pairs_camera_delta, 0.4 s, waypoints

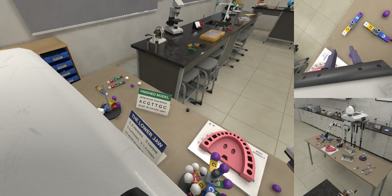R 571 273 481, 50 60 63, 8 69 -72, 40. Base. Head 44 43. Camera 660, 0 -73 -68

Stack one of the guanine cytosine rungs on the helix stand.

position x=+33 y=+4 z=-2 rotation rx=-0.5 ry=+11.4 rz=+11.3 | base forward=+0 left=+0 turn_left=+0.0
